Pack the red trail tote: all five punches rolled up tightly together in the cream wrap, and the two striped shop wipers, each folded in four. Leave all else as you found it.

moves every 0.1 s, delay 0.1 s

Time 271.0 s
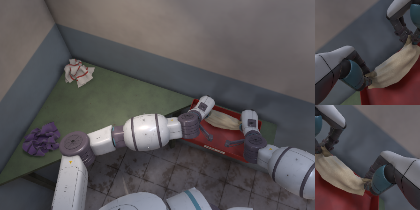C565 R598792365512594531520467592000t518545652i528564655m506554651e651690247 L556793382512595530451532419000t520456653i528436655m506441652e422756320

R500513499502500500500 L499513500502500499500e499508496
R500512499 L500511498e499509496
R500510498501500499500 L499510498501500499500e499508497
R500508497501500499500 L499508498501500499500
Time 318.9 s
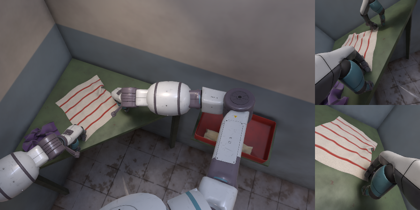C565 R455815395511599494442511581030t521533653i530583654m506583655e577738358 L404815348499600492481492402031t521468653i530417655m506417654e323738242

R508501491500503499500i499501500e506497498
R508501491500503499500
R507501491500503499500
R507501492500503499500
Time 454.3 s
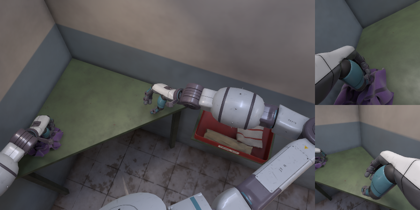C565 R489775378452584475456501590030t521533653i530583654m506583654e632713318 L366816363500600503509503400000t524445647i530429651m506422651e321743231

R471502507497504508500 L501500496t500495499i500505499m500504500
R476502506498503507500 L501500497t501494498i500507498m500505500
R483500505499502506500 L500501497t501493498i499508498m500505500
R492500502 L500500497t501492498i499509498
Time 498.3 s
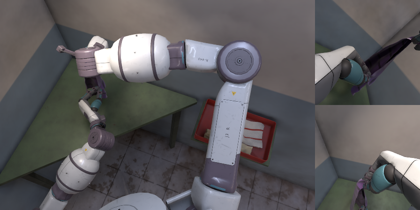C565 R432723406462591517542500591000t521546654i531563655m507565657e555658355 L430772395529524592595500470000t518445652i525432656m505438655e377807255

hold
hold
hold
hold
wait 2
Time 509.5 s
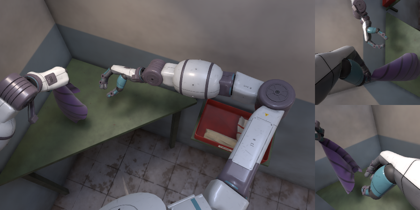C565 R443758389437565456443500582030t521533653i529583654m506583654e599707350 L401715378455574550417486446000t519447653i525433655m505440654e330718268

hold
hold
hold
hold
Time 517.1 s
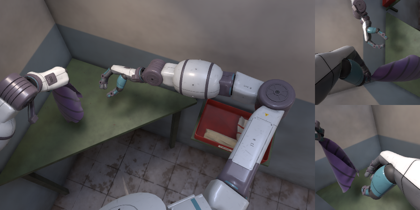C565 R443758389437565456443500582030t521533653i529583654m506583654e599707350 L401715378455574550417486446000t519447653i525433655m505440654e330718268

hold
hold
hold
hold
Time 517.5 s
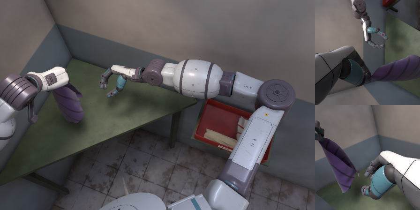C565 R443758389437565456443500582030t521533653i529583654m506583654e599707350 L401715378455574550417486446000t519447653i525433655m505440654e330718268

hold
hold
hold
hold
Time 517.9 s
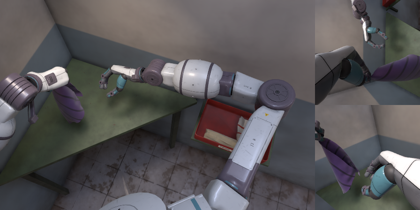C565 R443758389437565456443500582030t521533653i529583654m506583654e599707350 L401715378455574550417486446000t519447653i525433655m505440654e330718268

hold
hold
hold
hold
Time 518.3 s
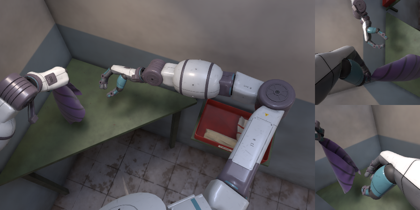C565 R443758389437565456443500582030t521533653i529583654m506583654e599707350 L401715378455574550417486446000t519447653i525433655m505440654e330718268

hold
hold
R496502501499501502500
R492505503497503503500t500501500i500499500m500499500
R487510505495504505500t500503500e491501506
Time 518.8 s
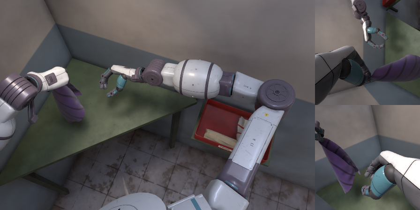C565 R442758389437564456443500582030t521533653i529583654m506583654e598707350 L401715378455574550417486446000t519447653i525433655m505440654e330718268

R483512506495506506500t500501500e487501508
R481514507494507507500t500502500m500499500e485502509
R481513506494507507500t500500501i500499500
R481513507494507507500t500502500
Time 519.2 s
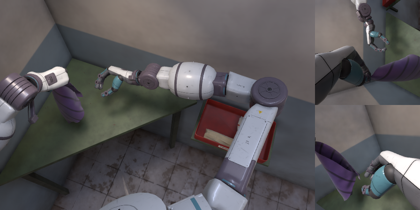C565 R435762391429555457449502586028t522534653i529582654m506582654e593708353 L401715378455574550417486446000t519447653i525433655m505440654e330718268

R480513506494507507500t500506498i500496499m500498499
R480513506494507507500t500500499i500499500m500499500
R481512507494507507500t500498500
R482513509494507506500t500499500
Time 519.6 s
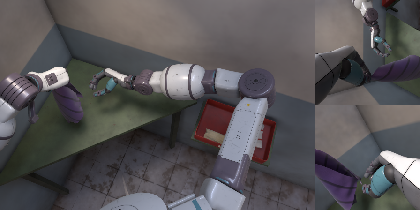C565 R427767394420544460457505590022t522538652i529580654m506581654e582700359 L401715378455574550417486446000t519447653i525433655m505440654e331717268

R483514508494507506500t500505499i500498499m500499499
R486511507496506505500t500499500i501500500m499500500e479503508
R490508504497505504500t500501500i500498500m500499500e488505505
R494504502t500504500i500497500m500498500
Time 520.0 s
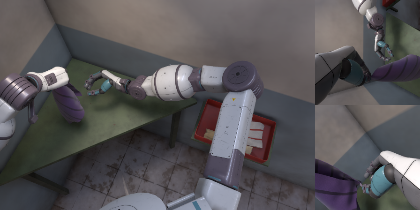C565 R419772397413533464465509593021t522539652i530579654m506580654e571698363 L401715378455574550417486446000t519447653i525433655m505440654e330718268

Rt501507499i500495499m500497499
Rt500496501i500502500m500501500
Ri500504501m500502501
Rt499494501
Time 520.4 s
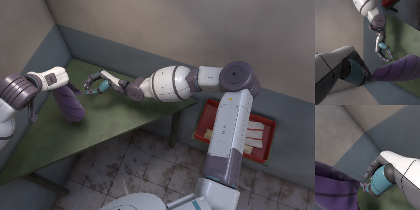C565 R418773398411531466467510594016t522541652i530577654m506578654e569699364 L401715378455574550417486446000t519447653i525433655m505440654e330718268

hold
hold
hold
L500500500
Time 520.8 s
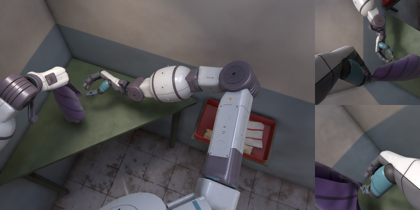C565 R418773398411531466467510594024t521536653i530580655m506580655e569699364 L401715378455574550417486446000t519447653i525433655m505440654e330718268

hold
hold
hold
hold
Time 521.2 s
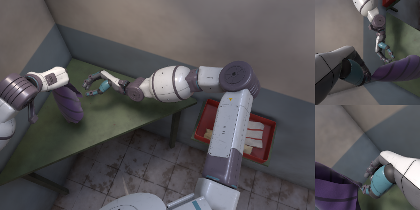C565 R418773398411531466467510594024t521536653i530580655m506580655e569699364 L401715378455574550417486446000t519447653i525433655m505440654e330718268

hold
hold
hold
hold
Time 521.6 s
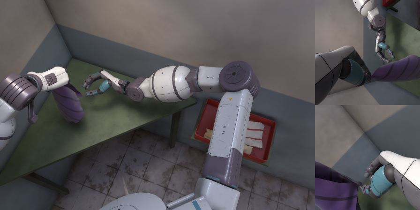C565 R418773398411531466467510594024t521536653i530580655m506580655e569699364 L401715378455574550417486446000t519447653i525433655m505440654e330718268

hold
hold
hold
hold
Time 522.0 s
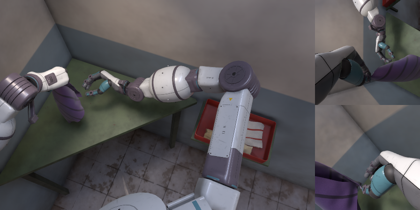C565 R418773398411531466467510594024t521536653i530580655m506580655e569699364 L401715378455574550417486446000t519447653i525433655m505440654e330718268

hold
hold
hold
hold
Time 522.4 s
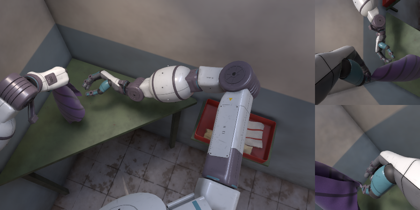C565 R418773398411531466467510594024t521536653i530580655m506580655e569699364 L401715378455574550417486446000t519447653i525433655m505440654e330718268

hold
hold
hold
R497501499
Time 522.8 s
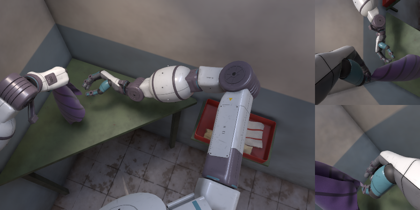C565 R418773398411531466467510594024t521536653i530580655m506580655e569699364 L401715378455574550417486446000t519447653i525433655m505440654e330718268

R494502497
R490504496e492505503
R488505495e493508503
R487505495
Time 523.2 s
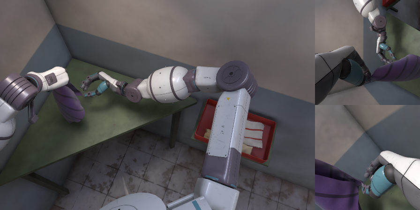C565 R415774396411531466467510594024t521536653i530580655m506580655e567700364 L401715378455574550417486446000t519447653i525433655m505440654e331718268

R486503495
R488504495
R492503496
R496501498
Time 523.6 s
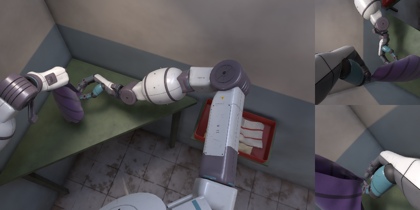C565 R410776395411531466467510594024t521536653i530580655m506580655e562701366 L401715378455574550417486446000t519447653i525433655m505440654e331718268

hold
R500500500
Rt500501500i500498500m500498500
Rt500504500i500495500m500495500
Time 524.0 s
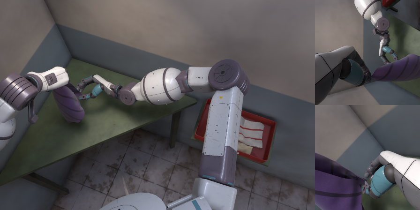C565 R409776394411531466467510594024t521536653i530580655m506580655e561700366 L401715378455574550417486446000t519447653i525433655m505440654e330718268

Ri500495500m500495500
Rt500504500i500495500m500494500
Rt500503500i500495500m500494500
Rt500503500i500495500m500494500
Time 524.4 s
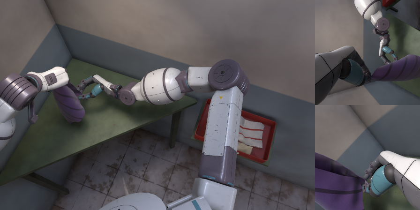C565 R409776394411531466467510594014t521540653i530574655m506574655e561700366 L401715378455574550417486446000t519447653i525433655m505440654e330718268

Rt500503501i500494500m500494500
Rt500504501i500494500m500494500
Rt500505500i500494500m500494500
Rt500507499i500494499m500494499
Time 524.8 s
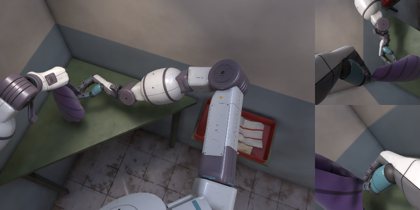C565 R409776394411531466467510594002t522544654i530567655m506566655e561700366 L401715378455574550417486446000t519447653i525433655m505440654e330718268

Rt500507499i500494499
Rt500504499i500497499m500498499
Rt501514496i499490497m501495498
Rt502524491i499484493m501491495
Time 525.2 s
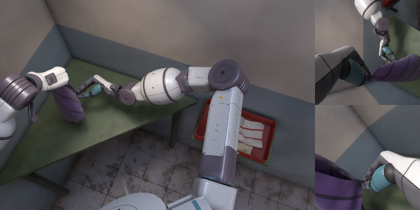C565 R409776394411531466467510594000t522545654i530565655m505564655e561700366 L401715378455574550417486446000t519447653i525433655m505440654e330718268

Rt503531487i499479491m501489494
hold
Rt503530488m501491496
hold
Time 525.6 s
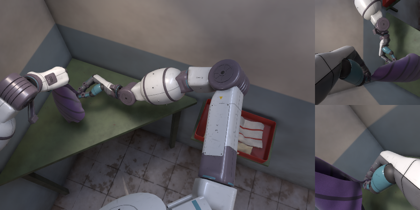C565 R409776394411531466467510594000t521546654i525565655m506561654e561700366 L401715378455574550417486446000t519447653i525433655m505440654e330718268

hold
hold
hold
hold
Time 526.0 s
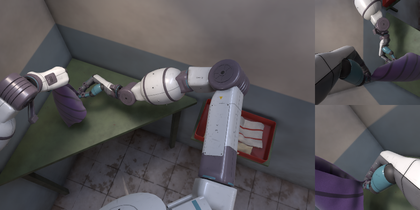C565 R409776394411531466467510594000t522546654i525565655m506560654e561700366 L401715378455574550417486446000t519447653i525433655m505440654e330718268

hold
hold
hold
hold
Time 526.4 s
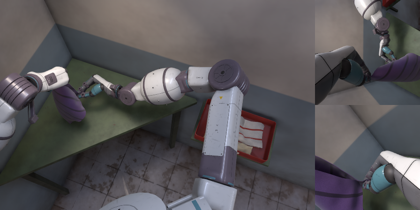C565 R409776394411531466467510594000t522546654i525565655m506560654e561700366 L401715378455574550417486446000t519447653i525433655m505440654e330718268

hold
hold
hold
hold
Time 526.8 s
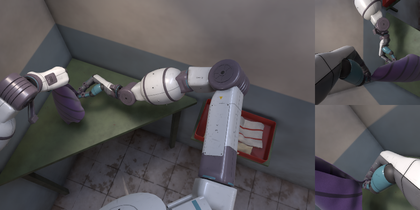C565 R409776394411531466467510594000t522546654i525565655m506560654e561700366 L401715378455574550417486446000t519447653i525433655m505440654e330718268

hold
hold
hold
hold
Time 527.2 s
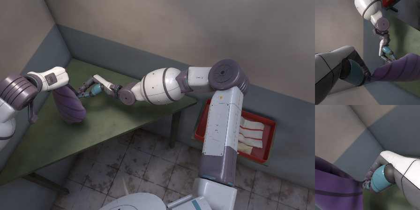C565 R409776394411531466467510594000t522546654i525565655m506560654e561700366 L401715378455574550417486446000t519447653i525433655m505440654e330718268

hold
hold
hold
hold
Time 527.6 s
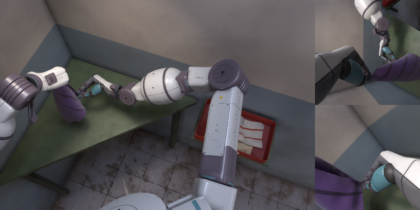C565 R409776394411531466467510594000t522546654i525565655m506559654e561700366 L401715378455574550417486446000t519447653i525433655m505440654e330718268

hold
hold
hold
hold
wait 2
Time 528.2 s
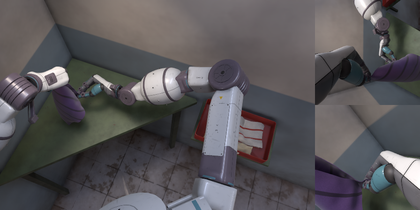C565 R409776394411531466467510594000t522547654i525565655m506557653e561700366 L401715378455574550417486446000t519447653i525433655m505440654e330718268

hold
hold
hold
hold
hold
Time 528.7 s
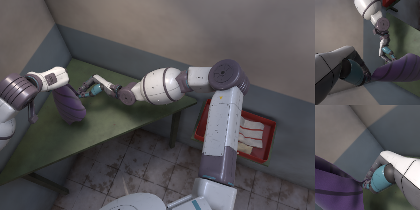C565 R409776394411531466467510594000t522547654i525565655m507554651e561700366 L401715378455574550417486446000t519447653i525433655m505440654e330718268

hold
hold
hold
hold
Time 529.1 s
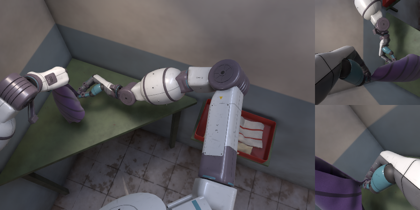C565 R409776394411531466467510594000t522547654i525565655m507554651e561700366 L401715378455574550417486446000t519447653i525433655m505440654e330718268

hold
hold
hold
hold
